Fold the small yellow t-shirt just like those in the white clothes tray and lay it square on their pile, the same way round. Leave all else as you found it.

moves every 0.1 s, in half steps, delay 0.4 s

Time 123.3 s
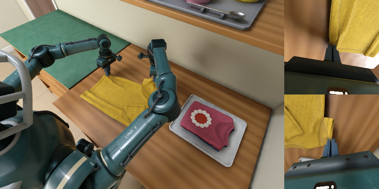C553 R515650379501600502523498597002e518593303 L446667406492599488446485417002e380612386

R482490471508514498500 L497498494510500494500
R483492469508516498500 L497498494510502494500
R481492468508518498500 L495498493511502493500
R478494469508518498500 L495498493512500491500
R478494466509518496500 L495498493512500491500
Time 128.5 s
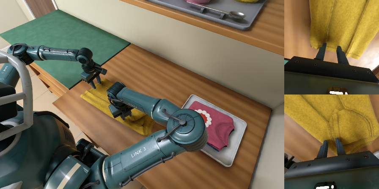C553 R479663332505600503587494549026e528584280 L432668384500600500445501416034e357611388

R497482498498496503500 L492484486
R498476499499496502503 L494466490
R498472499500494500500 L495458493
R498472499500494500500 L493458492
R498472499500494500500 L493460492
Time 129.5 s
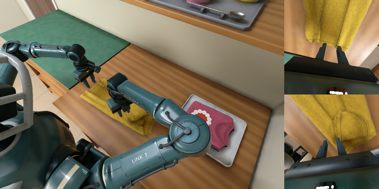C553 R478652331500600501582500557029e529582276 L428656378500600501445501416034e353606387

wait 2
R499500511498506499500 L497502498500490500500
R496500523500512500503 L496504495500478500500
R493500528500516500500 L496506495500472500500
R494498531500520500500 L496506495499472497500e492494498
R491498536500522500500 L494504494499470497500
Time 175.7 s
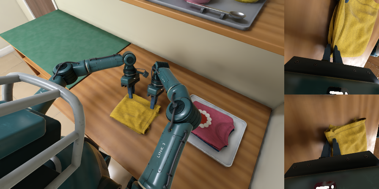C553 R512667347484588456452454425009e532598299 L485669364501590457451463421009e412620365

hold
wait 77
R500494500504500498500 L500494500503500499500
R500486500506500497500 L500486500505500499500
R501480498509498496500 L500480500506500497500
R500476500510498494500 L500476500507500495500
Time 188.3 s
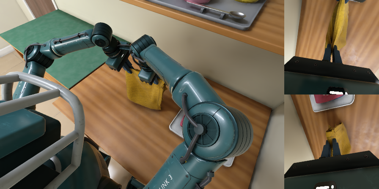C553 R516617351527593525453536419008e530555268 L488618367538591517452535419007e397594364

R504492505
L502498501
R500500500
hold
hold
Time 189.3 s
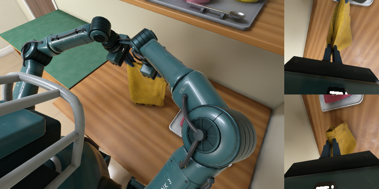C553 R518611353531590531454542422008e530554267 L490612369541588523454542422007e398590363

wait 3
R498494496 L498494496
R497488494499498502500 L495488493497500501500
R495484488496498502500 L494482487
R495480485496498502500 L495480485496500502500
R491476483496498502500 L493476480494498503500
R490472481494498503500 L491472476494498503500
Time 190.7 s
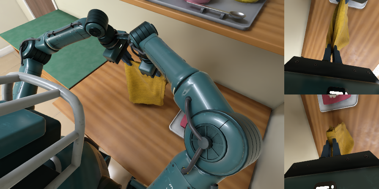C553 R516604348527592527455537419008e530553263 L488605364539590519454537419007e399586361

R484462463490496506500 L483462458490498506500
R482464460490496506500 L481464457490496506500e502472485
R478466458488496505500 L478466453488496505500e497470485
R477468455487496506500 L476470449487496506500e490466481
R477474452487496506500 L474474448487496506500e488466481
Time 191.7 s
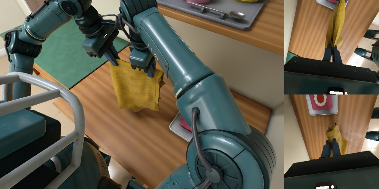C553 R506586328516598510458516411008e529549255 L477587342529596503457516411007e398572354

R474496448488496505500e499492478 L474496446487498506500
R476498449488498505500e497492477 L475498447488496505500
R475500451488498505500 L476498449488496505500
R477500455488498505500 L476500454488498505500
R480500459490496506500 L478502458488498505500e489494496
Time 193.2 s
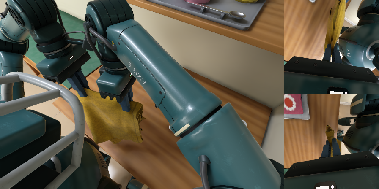C553 R490583295505599485464487408008e529546243 L460584307518596479463487408007e393569351

L500500500499500502500
L500500500
hold
hold
hold
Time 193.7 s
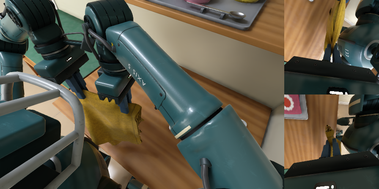C553 R489583295504599484464486408008e530546243 L459584307518596479464486408007e393568351

hold
hold
hold
hold
R495504501498502499500 L496504502500502500500
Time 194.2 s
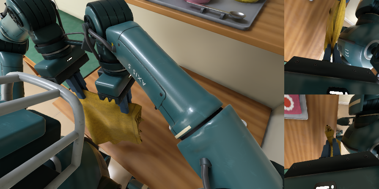C553 R489583295504599484464486408008e530546243 L459584307517596478464486408007e393568351

R489508503498504499500 L493506508498506499500
R485510503497506501500 L490508510497506501500
R483510502499508502500 L489510512497508501500
R482512503499510502500 L489512512499510502500
R483512506497510501500 L488514514499510502500
R484516507497510501500 L488516516496510502500
R483518509497512501500 L489518519496512502500
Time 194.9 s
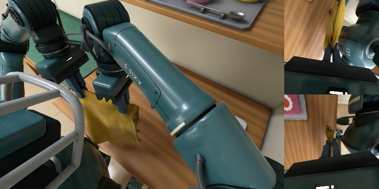C553 R487585295504598482461485409008e528546245 L458586308517596477460485409007e392571353

R489522512497510501500 L494520522496510502500
R494524515497508501500 L498524524499508502500
R501530522499506502500 L504528525499506502500e492518509
R507534525499506502500 L508530526499506502500
R515536527 L514534529
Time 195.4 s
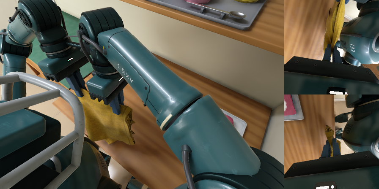C553 R483589297501598480452483414008e526545247 L455590313513596473452483414007e390577357

R517538531499504502500 L518538533499504502500
R522540534497504501500 L521540535497504501500
R524542535 L524540535
R524544535 L524542535
R524544535499500502500 L524542535499502502500
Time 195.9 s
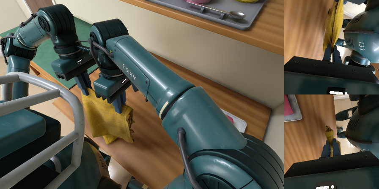C553 R484598303499598479448482417008e527547253 L457598320510595472448481417007e390582359

R524544535 L524542535
R526544535499500502500 L526544535497500501500
R524544535e502516529 L524546535e508522507
R524546535497500501500 L523546536499500502500e510520506
R522546534 L523546536499500502500e510522506
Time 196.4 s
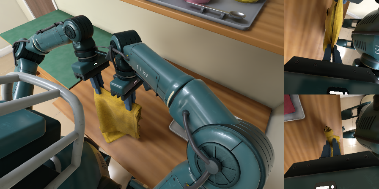C553 R491609312498597477447479418008e530552261 L463609329509595470446479418007e393590363

R524546535 L526546535497500501500
R524544535499500502500 L526546535
R525544533 L524546535499500502500
R525544533497502501500 L524546535
R525544533 L524544535497500501500
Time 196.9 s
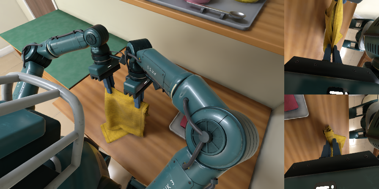C553 R497621321497597475447477418008e532557269 L470622338508595468446477419007e396596364

R524544535497500501500 L524544535497500501500
R524544535 L524544535496500502500
R525544533499500502500 L524544535
R523542532498500503500 L523542532497500501500e523512500
R524540530496500502500 L523540532497500501500
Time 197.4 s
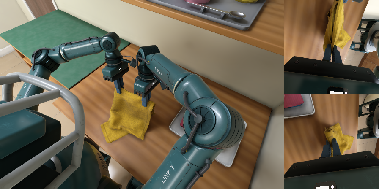C553 R504633330496596473447475419008e534565278 L477634347507594466447475419007e401603366

R524540530e505540531 L523540532
R523538529497500501500e509544528 L523540529499500502500
R521536528e506542526 L521538528498498503500
R521536528499500502500 L521534528
R519532527499500502500 L519532527497500501500
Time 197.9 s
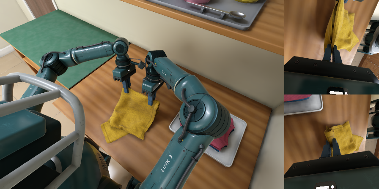C553 R510644339494595471448472420008e535574286 L483645356505593464447472420007e408608365

R518530524497500501500 L517530526
R518530522 L517530523497500501500
R518528522497500501500e496538519 L518528522
R516524521e499542518 L516524521498500503500
R515522518e499538518 L514522520
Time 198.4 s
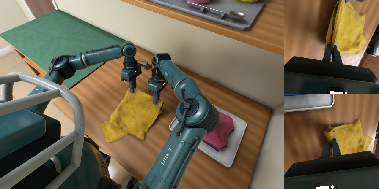C553 R516654347492595469448469420008e535585292 L489655363504592462448469420007e415612364

R513520517499500502500e493530517 L512520516499500502500
R510518515 L510518515
R509518512497500501500 L510516515497500501500
R510514510 L509514512
R507512508 L508512509
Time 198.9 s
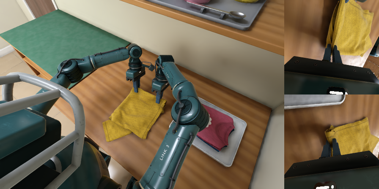C553 R520660352491594467449467421008e534594297 L493662369502592460448467421007e423615361

R503506506
L501502503
hold
hold
R502500501500500500508 L502500501500500500509
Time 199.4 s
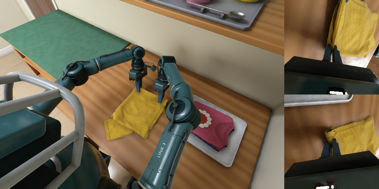C553 R522664355490593466449466421008e531599300 L496665372502591459448466422007e428616359

R502500504501500498517 L501500503500500500519
R502502504 L502500504501500498500
R502500504503500499518 L502502504503500499513
R502500504 L502502504503500499500
R504500505501500498511 L502500504501500498511
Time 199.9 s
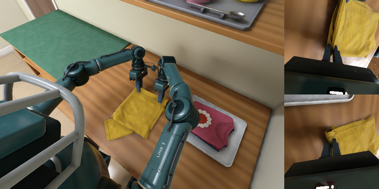C553 R523664355491594466449466421013e531599300 L496666372502591459449466421018e429616359

R502502504501500498500 L502500504501500498500
R502502504503502499511 L504500505501500498510
R502500504 L504500505503500499500
R502498504 L502498504
R501488505503500499500 L502488504504500498500
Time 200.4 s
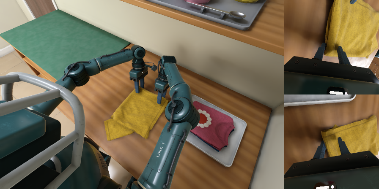C553 R523665356492594467448468421045e530599300 L496666373503592460448467421046e429616359

R503476506505500496500 L503476506505500496500
R503468506506500494500 L503468506506500497500
R501470505506498497500 L502468504506498497500
R502474504506494501500 L499472495507492500500
R504480500505488503497 L493472489508486502500
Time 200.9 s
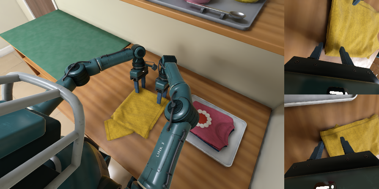C553 R524663358492595470447470420055e531598300 L497664375504593463448470420054e429615359

R504482500506484506500 L491472483509484505500
R504482500506484506500 L492472482509482505497e474474508
R504482500506484506500 L491470479511480504500
R504482500509482505500 L490470478511478504500
R503482499509480505500 L490470478510478506500
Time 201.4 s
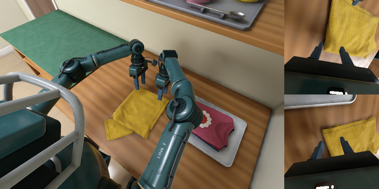C553 R525656358495597474452475416052e532593298 L497656374507595470453476415054e423610361

R503482499508480507500 L493472475510478506500
R503482499508480507500 L493472473512478507500
R504482500508480507497 L494474471512476507497
R504484498508480507500 L496474467510474506500
R504488498508478507500 L498478464509474505500
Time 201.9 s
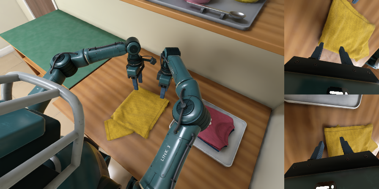C553 R526651358493598480469479407052e536590294 L494648368507598481471484406051e417603363

R504490498509474505500 L498482460509472505500e500472493
R504490498511472504500 L499484458509472505500
R505492496511470504500 L502488457507470504500
R505496496512470502497 L504490454507470504500
R505500496512470502500 L506496453509470505500
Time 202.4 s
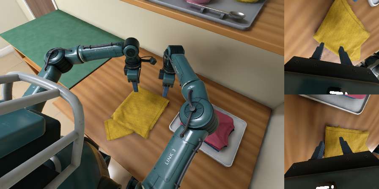C553 R527647358491599486489485402049e539588290 L493642360505600493495494400048e416597362

R504500493511470504500 L507498451509470505497
R504502493511470504500 L508502449509470505500
R503504495511470501500 L510506450507470504500
R503506495511472501500 L512510451507470504500e533480479
R504508493511472504497 L511510453509472505500
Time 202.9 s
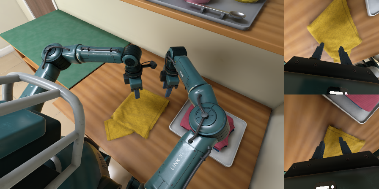C553 R528646357491599495516496401046e545586285 L494639347501600503522502403048e420591359

R503510490511472504500 L512512454509472505500
R504512493510472503500 L514516455507472504500
R502512492510472503500 L514520455508472502500
R502512492510472503500 L515522458508474502497
R504512493511474501500 L516522461508478502500
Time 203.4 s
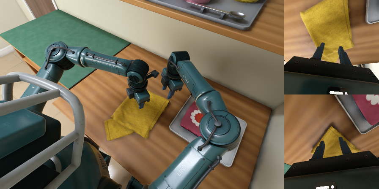C553 R529647355488599502542507410043e551588279 L496641334495599511547512413045e428587353

R504512493510474503497e515506481 L515522465506480501500
R502512492510476503497 L514524467506480501500
R502512492510478503500 L514524467506480501500
R501512494510478503500 L514524467508480502500
R503512495508478502500 L514522471506482501497
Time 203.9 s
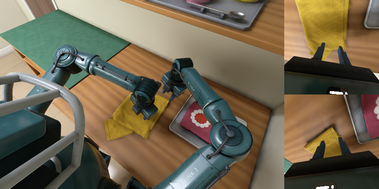C553 R530651353485598508563516424043e555590275 L500647323490598516566519427042e439586346

R502512492508478502500 L513522473506484501500
R501510494506482501500 L511520476506484501500
R502506497504490500500 L506512485
L503504495500496500500
hold
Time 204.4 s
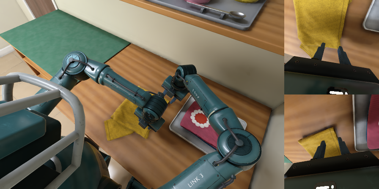C553 R530654351480597513577524441040e559593271 L503653315485597520578524442039e448588339

L500500500
hold
R499504502501500503500 L500504500498502499500
R501508503 L500510500496500495500
R501514505502500504500 L498518499492500493500
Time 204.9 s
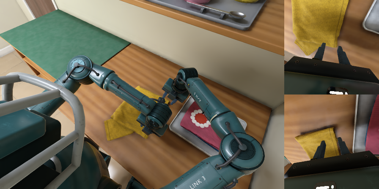C553 R531655351479597514581526447040e560594270 L505655312483596521581526447039e450589338

R502518508503500506500 L497522501491500492500e485506519
R502522508505500507500 L498528499490500490500
R502524508505500507500 L497530498488500489497
R501524510507500508500 L497532498488500489500
R503524511507500508500 L498532499488500489500
